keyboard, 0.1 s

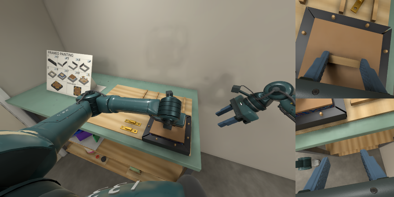R 340 377 323, -48 86 17, 33 -1 94, 59. L 103 392 318, 19 86 47, 94 -2 -34, 59. Base. Camera 462, 0 62 78, 100 0 0

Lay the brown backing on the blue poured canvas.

L> f3 x9
